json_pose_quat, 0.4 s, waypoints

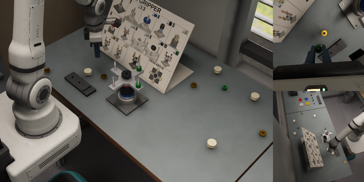R 420 91 118, -1 1 -100, -65 -76 0, 17. Base. Camera -301 -833 1068, 50 49 -71, 70 -72 0
{"arm": {"position": [0.420, 0.091, 0.118], "rotation": [0.001, -0.938, 0.347, 0.005], "gripper": 0.017}, "base": [0.000, 0.000, 0.000]}

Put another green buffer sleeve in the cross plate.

{"arm": {"position": [0.399, -0.031, 0.195], "rotation": [0.000, -0.941, 0.338, 0.003], "gripper": 0.012}}
